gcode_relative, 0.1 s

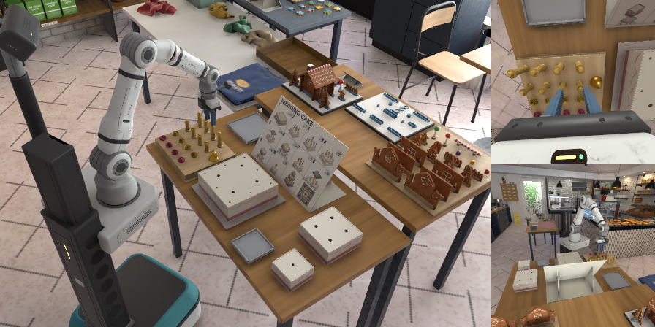R 546 -71 175, 0 0 -100, -38 -92 0, 38. Base. Camera -712 -1073 1330, 63 41 -66, 55 -84 1

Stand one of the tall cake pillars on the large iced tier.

G91 G1 X5.2 Y-8.7 Z-7.4 A-0.1 B-0.1 C-0.3 S38.4
